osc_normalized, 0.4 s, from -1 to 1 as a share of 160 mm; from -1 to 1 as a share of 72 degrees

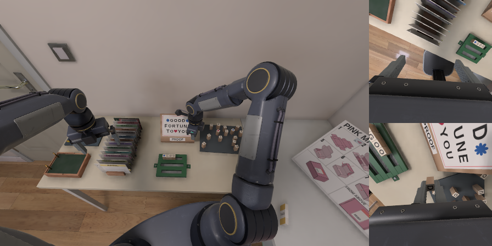R 479 -233 106, 0 0 -100, 78 -63 0, 16. L 444 165 276, 0 0 -100, 0 -100 0, 110. Base. Camera 46 -26 776, 61 -22 -76, -34 -94 0

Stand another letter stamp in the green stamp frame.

[-0.248, 0.528, -0.086, -0.001, -0.004, 0.191, 1.00, -0.001, 0.002, 0.000, 0.000, 0.000, 0.000, -1.00, 0.000, 0.000, 0.000]
